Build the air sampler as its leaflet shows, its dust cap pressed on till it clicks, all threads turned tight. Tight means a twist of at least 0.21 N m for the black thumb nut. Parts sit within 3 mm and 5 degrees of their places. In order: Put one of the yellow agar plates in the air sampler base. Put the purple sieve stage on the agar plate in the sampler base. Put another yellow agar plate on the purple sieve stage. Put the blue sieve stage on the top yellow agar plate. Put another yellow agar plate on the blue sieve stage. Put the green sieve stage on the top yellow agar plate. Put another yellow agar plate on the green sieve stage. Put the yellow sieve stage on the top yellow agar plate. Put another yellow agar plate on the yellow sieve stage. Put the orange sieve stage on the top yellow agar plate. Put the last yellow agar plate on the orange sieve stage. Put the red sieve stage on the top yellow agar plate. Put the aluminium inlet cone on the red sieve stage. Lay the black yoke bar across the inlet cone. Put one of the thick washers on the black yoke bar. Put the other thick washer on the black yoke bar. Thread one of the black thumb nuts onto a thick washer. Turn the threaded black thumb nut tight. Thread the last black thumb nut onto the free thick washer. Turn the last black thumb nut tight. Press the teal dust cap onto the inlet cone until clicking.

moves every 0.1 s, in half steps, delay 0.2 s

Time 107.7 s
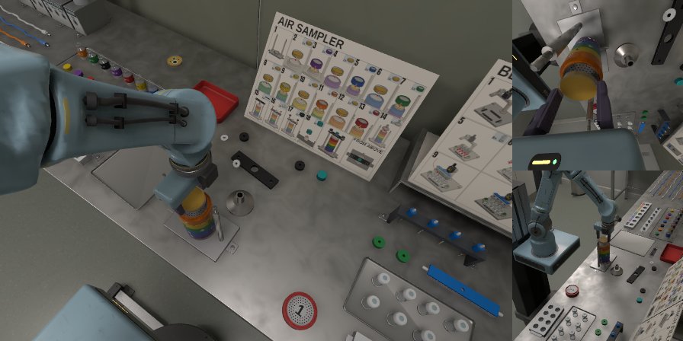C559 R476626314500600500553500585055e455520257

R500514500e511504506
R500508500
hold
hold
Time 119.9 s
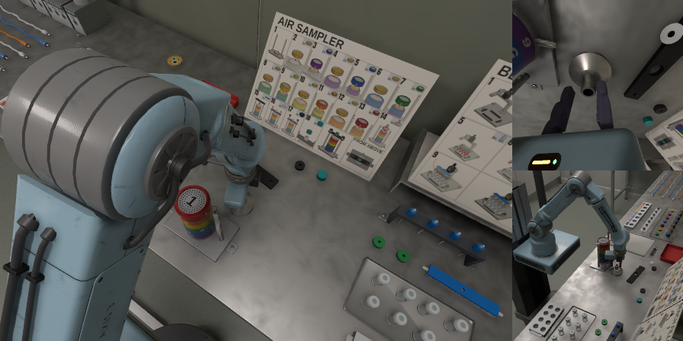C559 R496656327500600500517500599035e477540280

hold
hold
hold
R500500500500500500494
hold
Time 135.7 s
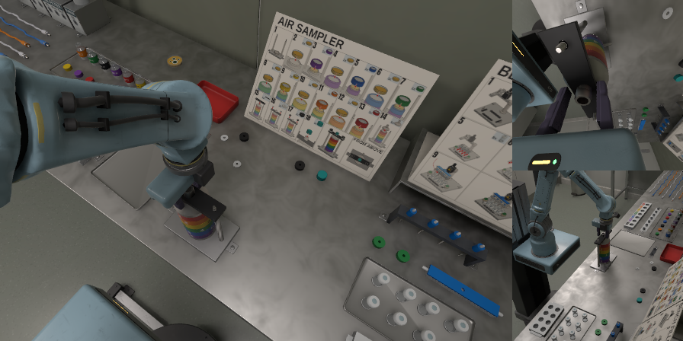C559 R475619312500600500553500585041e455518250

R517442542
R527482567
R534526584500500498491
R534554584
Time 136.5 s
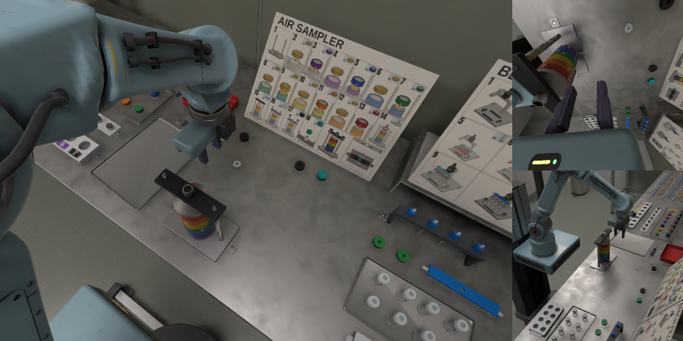C559 R484617334500600499553500585032e460526266

R526582561
R523588557
R520592549
R516592538
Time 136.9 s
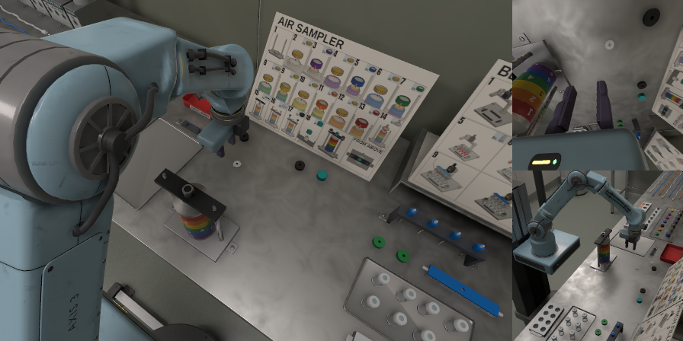C559 R490634348500600499553500585032e467539283

R510584525
R504566512
R500540502
R500518500
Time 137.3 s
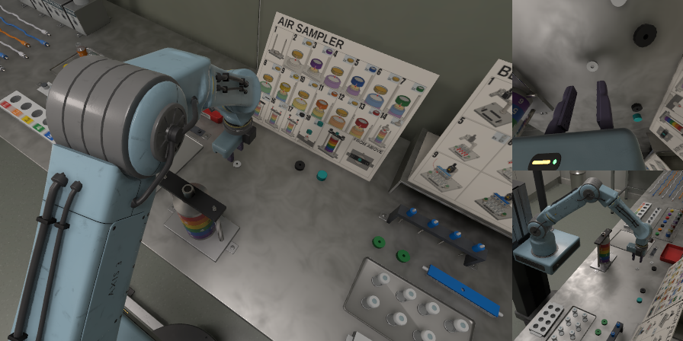C559 R494653357500600499553500584032e471553296

hold
hold
hold
hold
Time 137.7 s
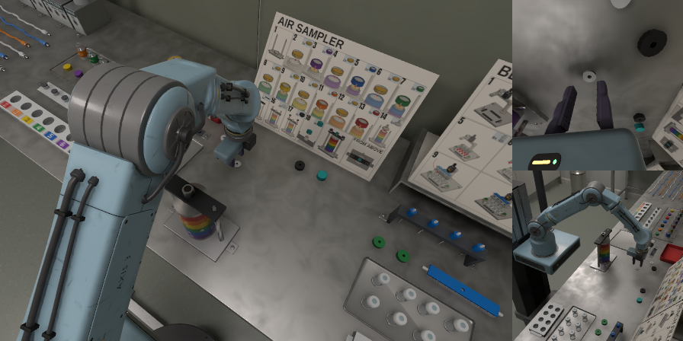C559 R494659357500600500553500584032e472556298

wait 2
R500514498
R502530498
R502534500
R500528500500500500486e511516506
R498516498
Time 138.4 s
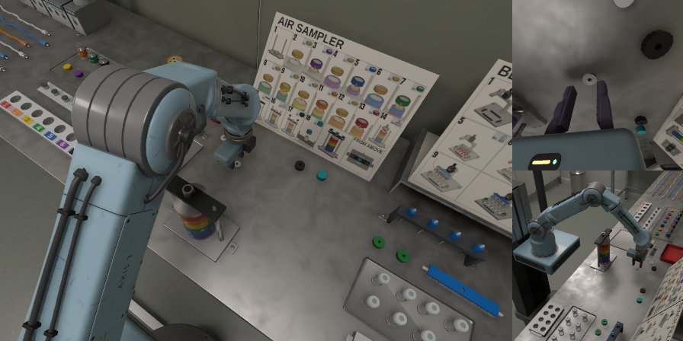C559 R494662357500600500553500585032e472557299

R499506496
hold
hold
R500500500500500500495
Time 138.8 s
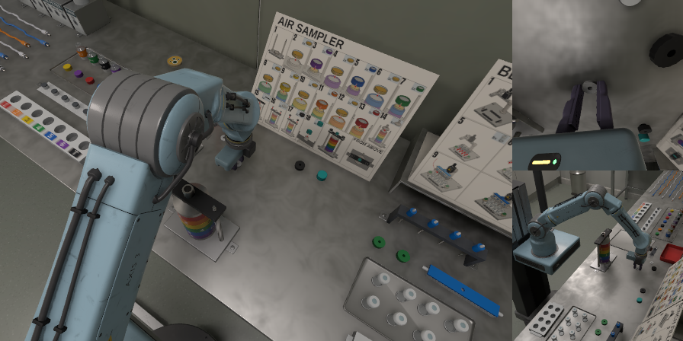C559 R494666357500600500553500585021e474559299

hold
R500498500
R500484500
R498464498
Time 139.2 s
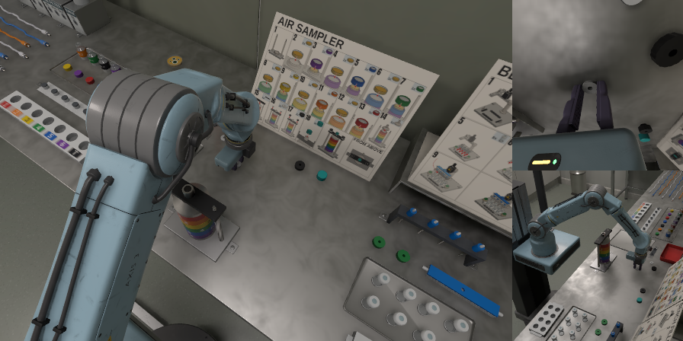C559 R494666356500600500553500585021e474559299

R490440487
R482420477
R472416464
R464420455
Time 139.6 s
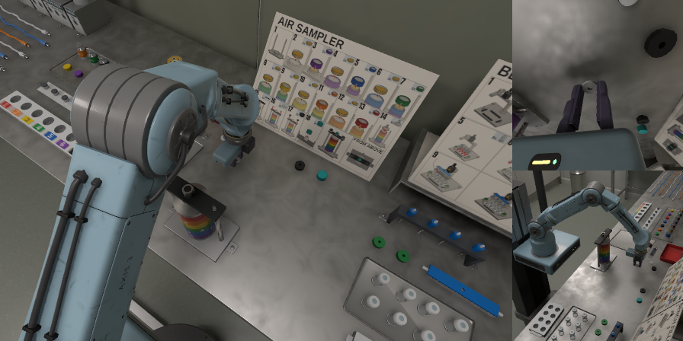C559 R493658355500600500553500585021e472554296

R459422450
R455422447
R457424446
R455424447
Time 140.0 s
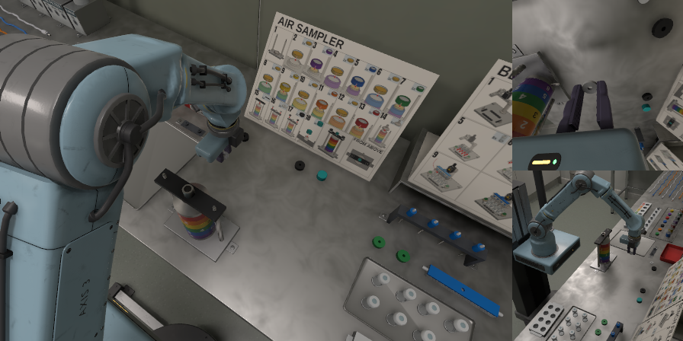C559 R486642348500600500553500585021e465539284

R457426448
R455424447
R455426447
R455428445
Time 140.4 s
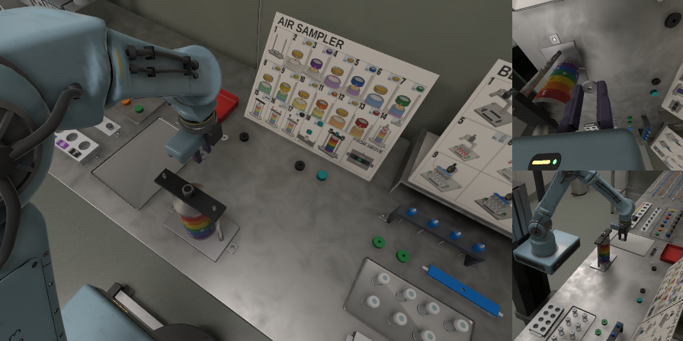C559 R475623335501600500553499585021e457527269

R452442443
R455464447
R470496466
R490522485
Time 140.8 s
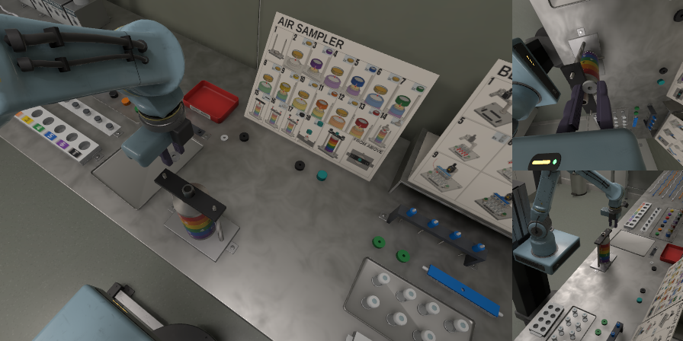C559 R465608322501600500553499585021e450518252

R498524500
hold
hold
R502500500
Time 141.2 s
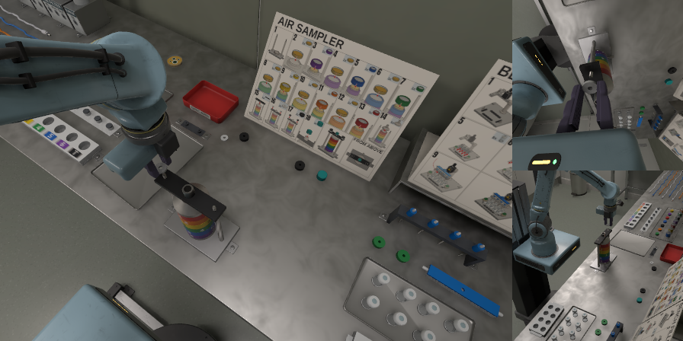C559 R462610318500600500553500585021e449517248

hold
hold
hold
R500516500
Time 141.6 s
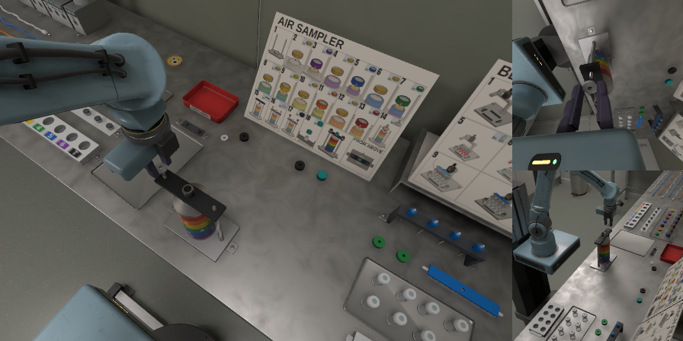C559 R462610318500600500553500585021e449517248

R500530500
R500530502
R500522500
R500520500
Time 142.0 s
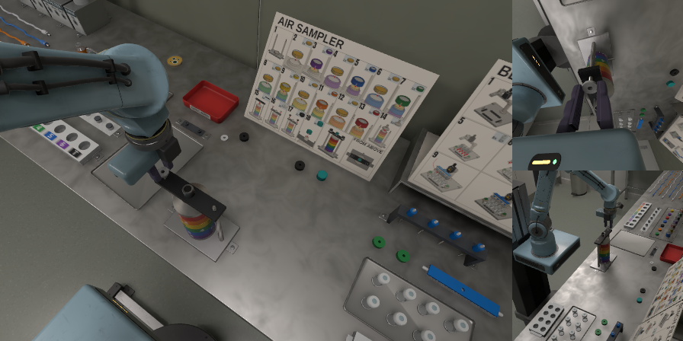C559 R462613318501600500553500585021e449518250

R500520500
hold
hold
hold
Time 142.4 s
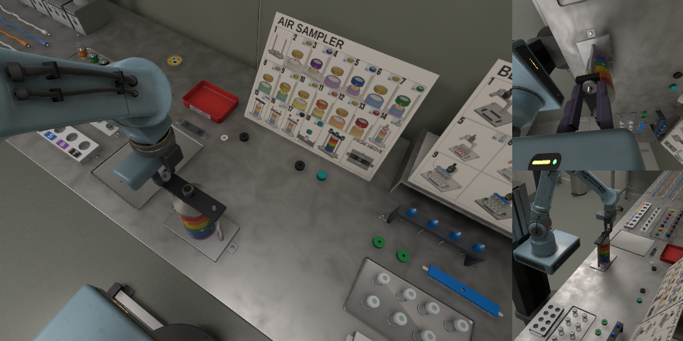C559 R462618318500600500553500585021e450519253

R500500500500500500510
R500500500500500500508
hold
hold
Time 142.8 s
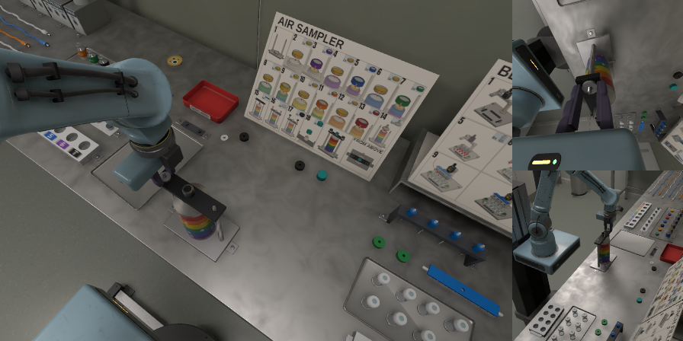C559 R462618318500600500553500585025e450519253

R502498502
R503496504
R503486504
R500470502
R507464519
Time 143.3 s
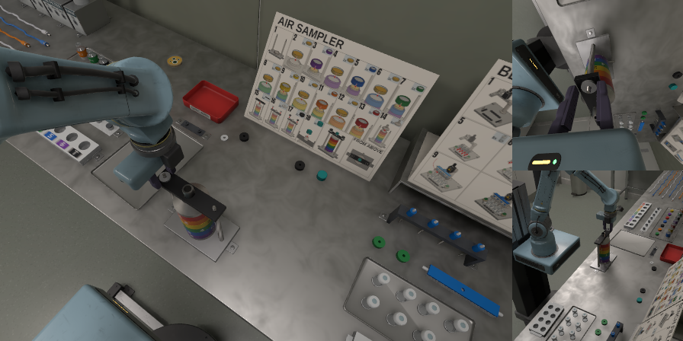C559 R462618318500600500553500585029e450519253

R519466554
R527490581
R529522591e527536581
R528548589500500500503
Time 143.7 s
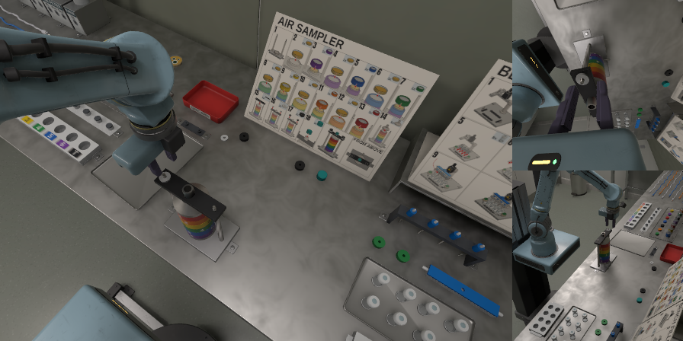C559 R463612321500600500553500585029e450519254

R531560590
R530562584
R530566582
R528568583
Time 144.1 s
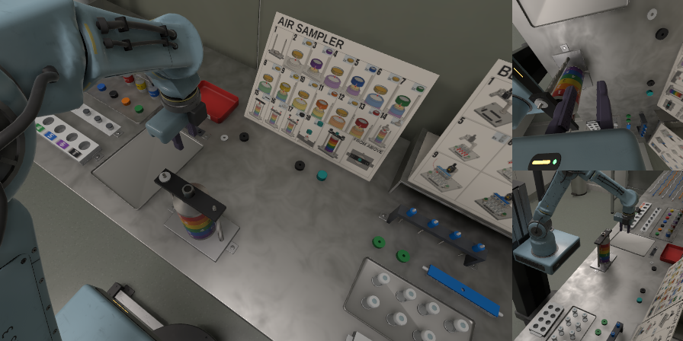C559 R470619343500600499553501585032e456529273

R526570583
R527570581
R527572579
R524576573
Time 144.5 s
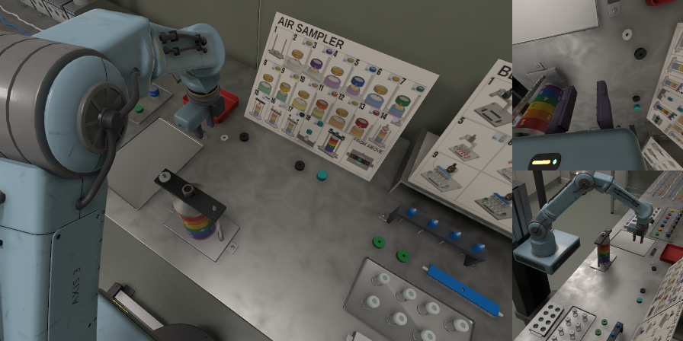C559 R476631359500600499554501584032e461544291

R520584564
R515578544
R507558521
R501534506
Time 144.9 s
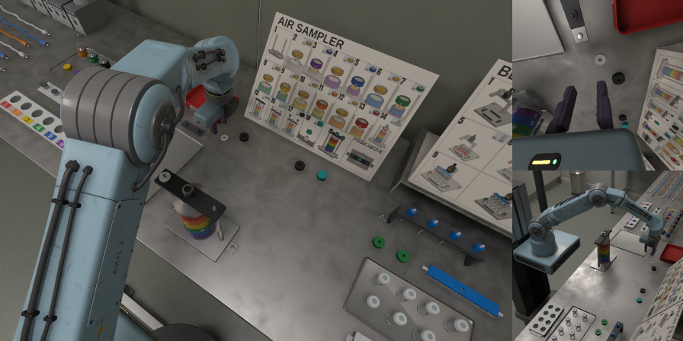C559 R482650377500600499554501584032e465564305

R500516500
hold
hold
hold
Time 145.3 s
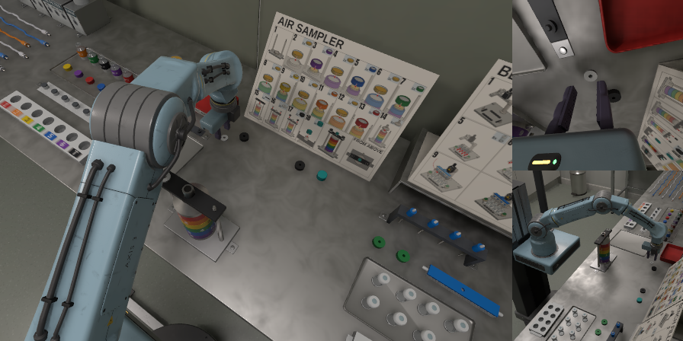C559 R483659380500600499554500584032e466571309

hold
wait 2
R500516502
R500530502
R500534502
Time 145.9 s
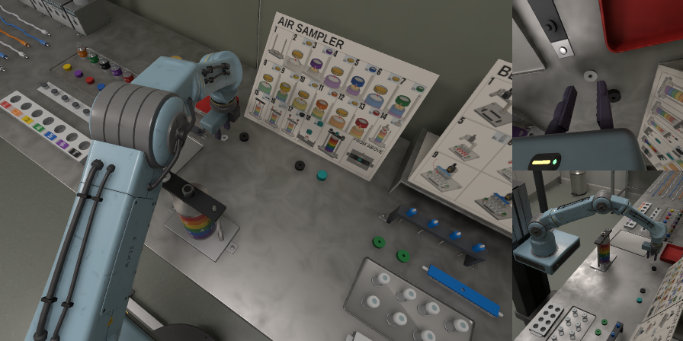C559 R483659380500600500554500584032e466571309

R500528500500500500486
R500518498
hold
R500500498
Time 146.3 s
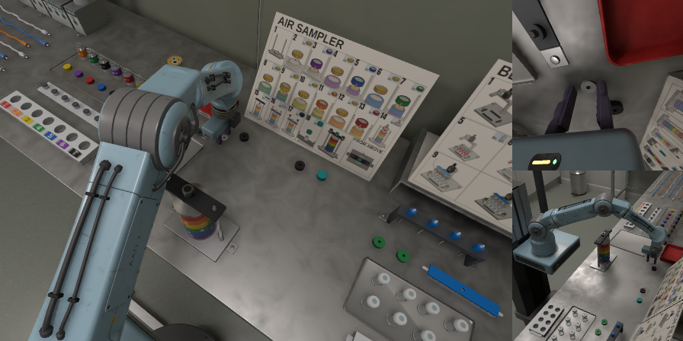C559 R483666380500600500554500584030e466575310

hold
hold
R500500500500500500495
hold
hold
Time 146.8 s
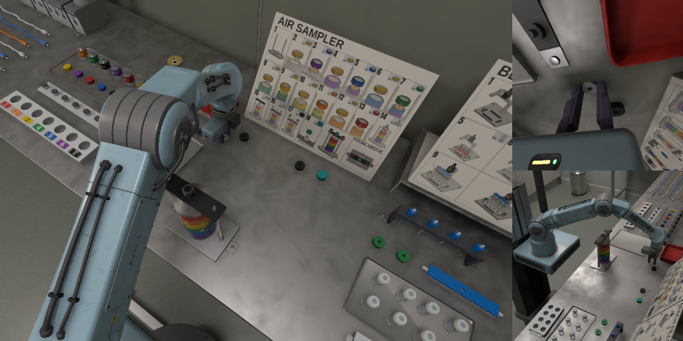C559 R483666380500600500554500584021e466575310

R500480500
R499458494
R500434474
R502420451e505416453
